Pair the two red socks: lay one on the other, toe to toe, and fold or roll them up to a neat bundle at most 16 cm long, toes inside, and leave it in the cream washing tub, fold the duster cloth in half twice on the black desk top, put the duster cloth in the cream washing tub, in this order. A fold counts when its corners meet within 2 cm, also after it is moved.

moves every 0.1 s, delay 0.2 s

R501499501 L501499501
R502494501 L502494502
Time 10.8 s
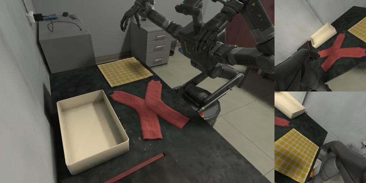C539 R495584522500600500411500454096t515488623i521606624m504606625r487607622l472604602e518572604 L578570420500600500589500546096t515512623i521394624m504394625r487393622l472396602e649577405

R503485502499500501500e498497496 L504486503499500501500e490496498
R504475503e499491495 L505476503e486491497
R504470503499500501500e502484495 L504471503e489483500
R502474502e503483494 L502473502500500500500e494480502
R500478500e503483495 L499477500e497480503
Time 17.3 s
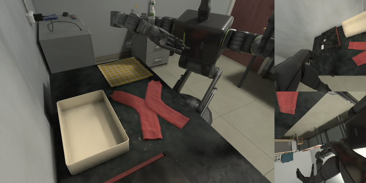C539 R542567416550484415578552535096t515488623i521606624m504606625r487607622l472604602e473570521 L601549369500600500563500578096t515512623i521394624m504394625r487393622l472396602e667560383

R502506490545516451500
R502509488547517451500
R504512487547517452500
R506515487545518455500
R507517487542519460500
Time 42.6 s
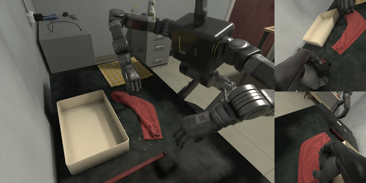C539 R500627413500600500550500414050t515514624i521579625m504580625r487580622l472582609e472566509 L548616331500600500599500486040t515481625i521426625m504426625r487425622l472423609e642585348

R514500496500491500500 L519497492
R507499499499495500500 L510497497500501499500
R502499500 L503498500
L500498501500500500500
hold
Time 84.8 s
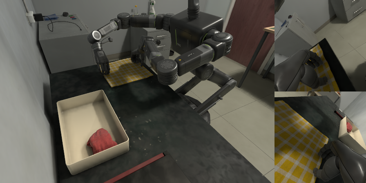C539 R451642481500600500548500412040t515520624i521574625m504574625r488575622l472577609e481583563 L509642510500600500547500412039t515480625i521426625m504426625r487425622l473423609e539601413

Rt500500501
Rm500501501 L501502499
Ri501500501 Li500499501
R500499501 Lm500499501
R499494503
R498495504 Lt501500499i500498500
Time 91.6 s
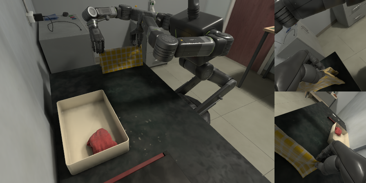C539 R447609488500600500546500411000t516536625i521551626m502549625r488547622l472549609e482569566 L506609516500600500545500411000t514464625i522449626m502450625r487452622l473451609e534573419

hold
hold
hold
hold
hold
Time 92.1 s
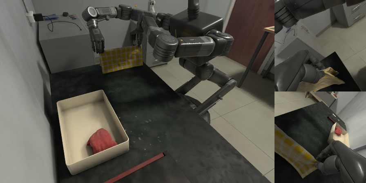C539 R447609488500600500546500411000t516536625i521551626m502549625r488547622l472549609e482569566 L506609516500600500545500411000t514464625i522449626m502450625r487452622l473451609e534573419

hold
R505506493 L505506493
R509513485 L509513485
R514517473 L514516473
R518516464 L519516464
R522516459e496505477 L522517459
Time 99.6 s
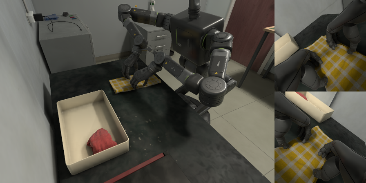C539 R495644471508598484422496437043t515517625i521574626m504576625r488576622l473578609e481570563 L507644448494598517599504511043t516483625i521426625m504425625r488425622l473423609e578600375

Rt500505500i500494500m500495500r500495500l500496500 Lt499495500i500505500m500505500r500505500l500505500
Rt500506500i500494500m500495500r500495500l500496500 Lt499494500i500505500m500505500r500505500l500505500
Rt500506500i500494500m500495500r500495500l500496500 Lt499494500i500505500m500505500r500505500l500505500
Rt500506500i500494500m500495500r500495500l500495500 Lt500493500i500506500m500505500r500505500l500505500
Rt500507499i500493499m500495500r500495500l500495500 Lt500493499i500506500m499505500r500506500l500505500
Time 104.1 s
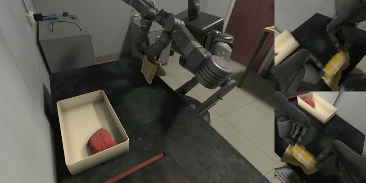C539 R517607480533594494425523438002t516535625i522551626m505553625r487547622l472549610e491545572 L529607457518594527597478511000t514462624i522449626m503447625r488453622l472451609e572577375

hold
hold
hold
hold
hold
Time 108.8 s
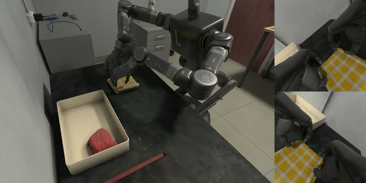C539 R470631461508598484422496437040t515520624i521574625m504575625r487575622l473577609e482563560 L480632437494598517599504512041t515481624i521425625m504425625r488425622l472423609e568594379

hold
hold
R502499502 L502499502 B501501500
R504499504 L504499504 B504502500
R506499506e501498504 L506499506 B507503500
R507500507e502496504 L507500507 B509504499
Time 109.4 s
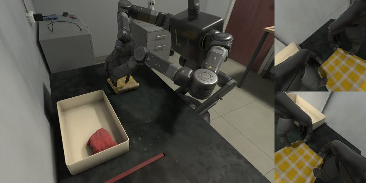C539 R470631461508598484422496437040t515520624i521574625m504575625r487575622l473577609e482563561 L481631437494598517599504512041t515481624i521425625m504425625r488425622l472423609e567593378

R508499509e502498507 L508500509 B511505499
R510498511 L510498511 B513506500
R510500511 L511500511 B513506500
R509499510 L510499511 B512506499
R509498510 L509499510 B511505499
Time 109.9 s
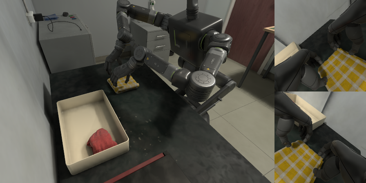C539 R470632461508598484422496437040t515520624i521574625m504575625r487575622l473577609e479562560 L481632437494598517599504512041t515481624i521425625m504425625r488425622l472423609e563593375

R509498509 L509498509 B510504500
R507499507 L507498507 B508503500
R505500505 L504499505 B506503500
R503499503 L503499503
hold
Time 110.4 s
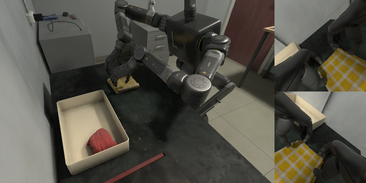C539 R470631461508598484422496438040t515520624i521574625m504575625r487575622l473577609e476563560 L481631437494598517599504512041t515481624i521425625m504425625r488425622l472423609e559594370

hold
hold
hold
hold
hold
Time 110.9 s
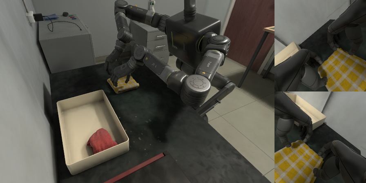C539 R470631461508598484422496438040t515520624i521574625m504575625r487575622l473577609e476563560 L481631437494598517599504512041t515481624i521425625m504425625r488425622l472423609e558594370

hold
R506499502498497502500
R511500503497493504500
R516501505495490506500
R519502507494488507500
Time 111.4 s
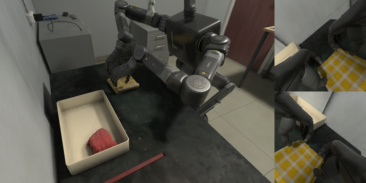C539 R472632461507598482424494435040t515520624i521574625m504575625r487575622l473577609e476563561 L481631437494598517599504512041t515481624i521425625m504425625r488425622l472423609e558594370

R521502507493487508500
R521502507493486508500
R521502507493486508500
R521502507493487508500e508514518
R521502506493487508500e508513517
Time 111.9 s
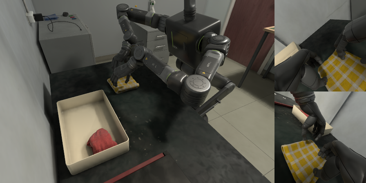C539 R481633464499596472443476421040t515520624i521574625m504575625r487575622l473577609e479570571 L481631437494598517599504512041t515481624i521425625m504425625r488425622l472423609e558594370

R521503506494487508500
R519508506495488507500
R515512505495490505500
R509514503497494503500
R504512501
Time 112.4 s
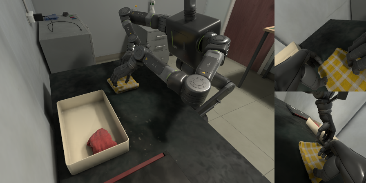C539 R492637467493591459469459414040t515520624i521574625m504575625r487575622l473577609e484580581 L481631437494598517599504512041t515481624i521425625m504425625r488425622l472423609e558594370

R501510500
R500509500500500500500
R501505500
hold
R501500500t500498501
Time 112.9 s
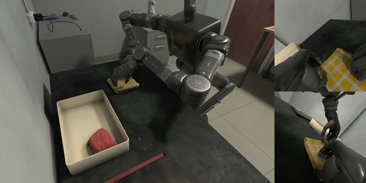C539 R493642468493591458471458414039t515520624i521574625m504575625r487575622l473577609e484585582 L481631437494598517599504512041t515481624i521425625m504425625r488425622l472423609e558594370

hold
R500500500
R499500502t501497501
R498500503
R497500504
R496500504t499495500
R495500503
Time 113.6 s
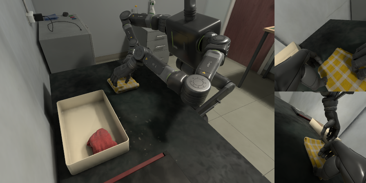C539 R492642469493591458471458414038t516522625i521574625m504575625r487575622l473577609e485585583 L481631437494598517599504512041t515481624i521425625m504425625r488425622l472423609e558594370

R495499501t498494500
R496495500
R497489499t497495500
R496481498501502499500e497482498
R494476497502504498500t500501500e496477495
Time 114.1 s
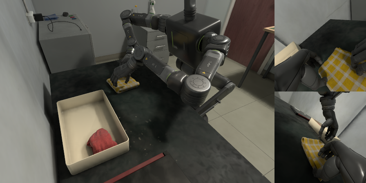C539 R490641469493591458471458414042t515517624i521574625m504575625r487575622l473577609e486584584 L481632437494598517599504512041t515481624i521425625m504425625r488425622l472423609e558594370

R489481495504509495500t501503500e493477489
R484490493506513493500e490481482
R481495492507514492500
R480496492507514491500t500501500
R480496492508515491500t500501500
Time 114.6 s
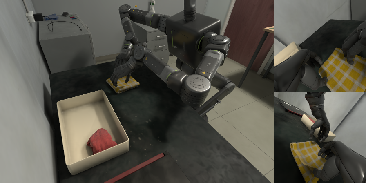C539 R483633467495594465455467417041t515518624i521574625m504575625r487575622l473577609e483574579 L481631437494598517599504512041t515481624i521425625m504425625r488425622l472423609e558594370

R480496492508515492500
R481496492507515492500
R482496492507514492500
R485496494506512494500e495486479
R489497496504508496500e498487484
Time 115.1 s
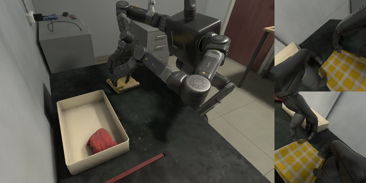C539 R473632463504598479430488430041t515519624i521574625m504575625r487575622l473577609e478565567 L481631437494598517599504512041t515481624i521425625m504425625r488425622l472423609e558594370

R494498498502504498500e499494491
R499497499501502500500e499497496
Re498504498
R500498500500500500500
hold
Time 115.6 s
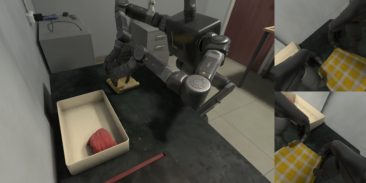C539 R469631462507598484422496438041t515519624i521574625m504575625r487575622l473577609e477560561 L481632437494598517599504512041t515481624i521425625m504425625r488425622l472423609e558594370

R501499500
hold
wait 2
R501500499
hold
hold
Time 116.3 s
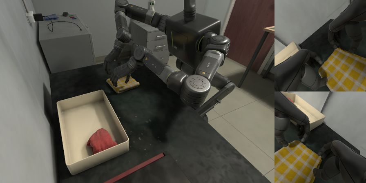C539 R468631462508598484422496437041t515519624i521574625m504575625r487575622l473577609e477561561 L481631437494598517599504512041t515481624i521425625m504425625r488425622l472423609e558594370

hold
R501501503501502501500t500494500i500506500m500506500r500506500l500507500
R500504506503504502500t500488500i500512500m500511500r500512500l500512500
R501507509504506503500t500484500i500516500m500516500r500516500l500515499
R501508510505507503500t500487500i500512500l500511498
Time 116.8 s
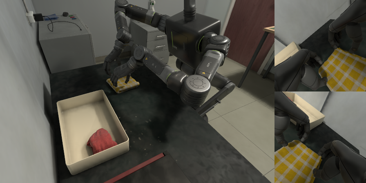C539 R468632462506599485421496439047t515516624i521578625m504578625r487578622l473581609e477561560 L481631437494598517599504512041t515481624i521425625m504425625r488425622l472423609e558594370

R500509510505507503500t500493500
R500509509505507503500
R501508508504506503500e498499491
R501505506503505502500
R501501504
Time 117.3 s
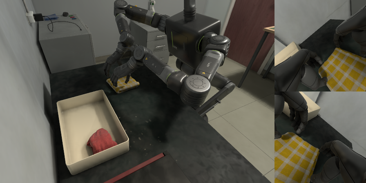C539 R468637468500600493414496449076t515501625i521592625m504592625r487592622l473592608e476562558 L481631437494598517599504512041t515481624i521425625m504425625r488425622l472423609e558594370

hold
hold
hold
R501503500
R501508500
R501510500
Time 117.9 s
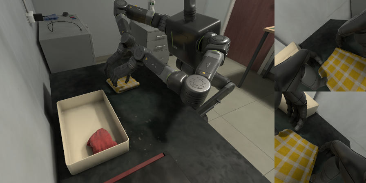C539 R468638469498600495413496452076t515501625i521592625m504592625r487592622l473592608e475562556 L481631437494598517599504512041t515481624i521425625m504425625r488425622l472423609e558594370

R501509500
R501509500501501500500
R501509501
R501505500500500500500
R501502501
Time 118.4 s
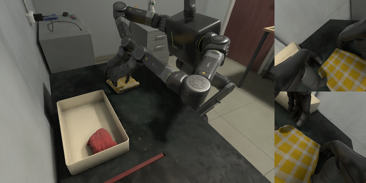C539 R468644469498600496412497452076t515501625i521592625m504592625r487592622l473592608e474565555 L481631437494598517599504512041t515481624i521425625m504425625r488425622l472423609e558594370

hold
hold
Rt500497500i500503500m500503500r500503500l499504498
Rt500493500i500507500m500506500r500507500l499507497
Rt500492500i500507500
Rt500492499i500506500
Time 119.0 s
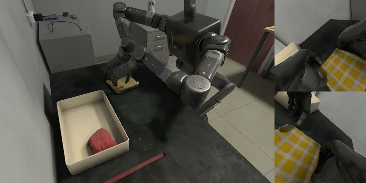C539 R468644469499600495412497452078t515501625i521594625m504594625r487594622l473593608e474566555 L481632437494598517599504512041t515481624i521425625m504425625r488425622l472423609e558594370

Ri500501500l500502499
Ri500498500
Rt500502501m500498501r500496500l500497502
Rt500509502i500496501m500496501r500494500l500496502
Rt500511502i500496501m500496500
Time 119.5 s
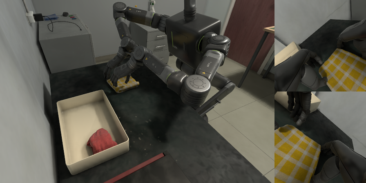C539 R468644469499600495412497452090t515493624i521600625m504598625r487599622l472598606e474566555 L481631437494598517599504512041t515481624i521425625m504425625r488425622l472423609e558594370

Rt500512501i500495501
hold
Rt500507500i500499500r500499500l500499500
Rt500503500m500499500r500498500l500498501
Rt500502500i500501500
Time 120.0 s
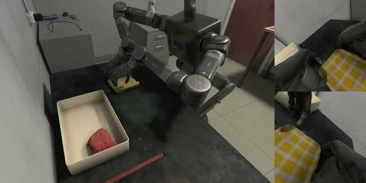C539 R468644469499600496412497452079t515500625i521594626m504593625r487593622l472594607e474565555 L481631437494598517599504512041t515481624i521425625m504425625r488425622l472423609e558594370

Rt500499500i500503499m500503500r500502500l500502499
Rt500493499i500507499m500508500r500509500l500507497
Rt500490499i500509499m500512500r500513500l500508496
Rt500489498i500507499r500511499
Rt500492498l500506497
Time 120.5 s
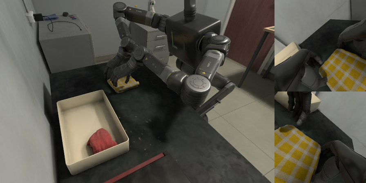C539 R468644469499600496412497452084t515498625i521597626m504596625r487595622l473594607e474565555 L481631437494598517599504512041t515481624i521425625m504425625r488425622l472423609e558594370

Rt500495498i500501500r500502500l499506497
Rt500496499
hold
hold
Rt499500500
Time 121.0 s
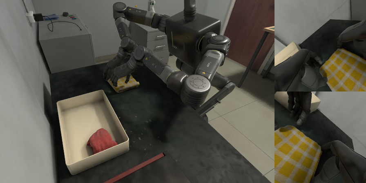C539 R468645469499600495412497452096t515486622i521604625m504605625r487606622l472604603e474566555 L481631437494598517599504512041t515481624i521425625m504425625r488425622l472423609e558594370

Rt500501500
Rt500502500
hold
Rt500502501
Rt500503501
Rt500504501
Rt500505501
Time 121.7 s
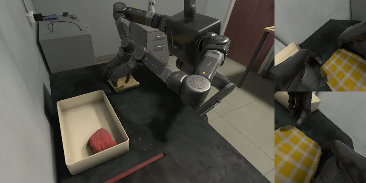C539 R468645469499600496412497452096t515486622i521604625m504605625r487606622l472604603e474566555 L481631437494598517599504512041t515481624i521425625m504425625r488425622l472423609e558594370

Rt500505501
Rt500506501
hold
Rt499503500
hold
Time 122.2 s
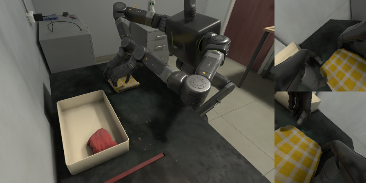C539 R468645469499600496412497452096t515490623i521604625m504605625r487606622l472604603e474566555 L481631437494598517599504512041t515481624i521425625m504425625r488425622l472423609e558594370

hold
R500500500
hold
Rt500502501
hold
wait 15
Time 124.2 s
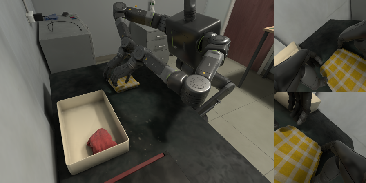C539 R468645469499600496412497452096t515491623i521604625m504605625r487606622l472604603e474566555 L481631437494598517599504512041t515481624i521425625m504425625r488425622l472423609e558594370

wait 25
Rt500501500
hold
hold
hold
hold
hold
hold
hold
hold
hold
R500492500
R500484500e502490502
R501477497498498500500e504486505
R502475494497495499500t500497500e505487507
R501478489495492497500
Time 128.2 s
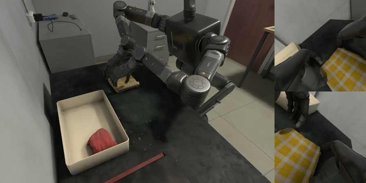C539 R468641469499600495412497452096t515492623i521604625m504605625r487606622l472604603e475564555 L481632437494598517599504512041t515481624i521425625m504425625r488425622l472423609e558594370

R501485486493490496500t500497500
R500490487493490497500
R500492490494492497500
R501494494
hold
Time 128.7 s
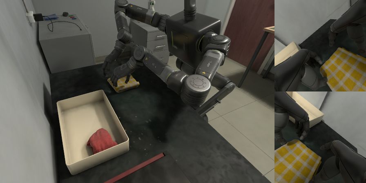C539 R468632463506599486421496439096t515488623i521604625m504605625r487606622l472604603e477560560 L481632437494598517599504512041t515481624i521425625m504425625r488425622l472423609e558594370

hold
hold
R501502501500499500500t500502501i500498501m500497500r500498500l500498501 L501501500
R501503500500498500500t500508501i500492500m500492500r500492500l500494503 L500503501500499500500
R500504500t500511501i500489500m500488500r500489500l501492504 L500504501500498500500
R500504500500499500500t499513500i500489499m500488500r500489500 L500504501
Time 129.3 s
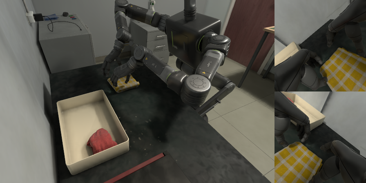C539 R469632462508598484422496437096t515489623i521603625m504605625r487606622l472603603e477561560 L481632437494598517599504512041t515481624i521425625m504425625r488425622l472423609e558594370

R501504500500499500500t499511500i500489500m500488500r500489500l500494503 L501504500500499500500
R501503499500499500500t500511500i500487500m500488500r500489500l500491503 L501503500500499500500
R501503499500498500500t500513500i500487500m500488500r500489500l500489502 L501503501500498500500
R501504500t500512500i500494500m500489500r500488500l500489501 L500504501
R501504500i500495500m500495500r500495500l500490500 L500504501500499500500
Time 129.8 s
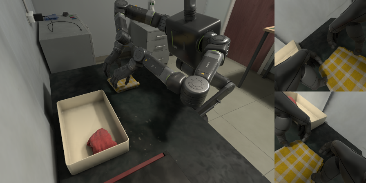C539 R468634461508598484424496435063t515507625i521584625m504586625r487588622l472592608e476562560 L480634437494598517599504514041t515481624i521425625m504425625r488425622l472423609e558595371

R501503500500499500500t500502500i500497500m500496500r500495500l500496500 L500504501
R501503500t500498500i500499500m500499500r500497500l500496500 L501504501500499500500
R501504500500499500500t501507499i500496500m500496500l500498500 L501504500
R501505500t500501500i500499500m500499500l500499500 L501504500500499501500
R501505500500499500500t500507499i500496500m500498500 L500504500
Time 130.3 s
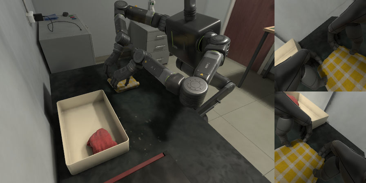C539 R468637461509598484425496434043t515517625i521575625m504575625r487577622l472578609e476564560 L480637437493598516599504516041t515481624i521425625m504425625r488425622l472423609e557597371

R500504500t500498500i500501500m500501500 L501504501500499500500
R500504500e499501498 L501504501t500499500r500502500l500501500
R501505500e499500496 L501505500t501493500i500503500m500501500r500505500l500505500
R501505500e499502498 L500505500t501488499i500506500m500502500
R501504500 L500505499t501487498i500507499m500503500
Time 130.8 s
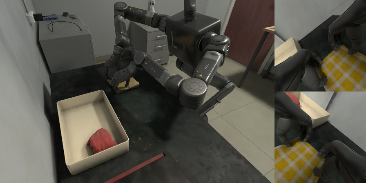C539 R468640461509598485426496433039t515520624i521574625m504574625r487575622l472577609e475565559 L480640438493598516598504518040t515481624i521425625m504425625r488426622l472424609e557599372

R501505500 L501505500t500493499m500504500r500503500l500503500
R501506500 L501506500t500498500i500502500r500504500l500504500
R501506500 L501505500t499502500r500504500l500504500
L501504500m500502500r500504500l500503500
Rt500499501 Lt499503501l500502500
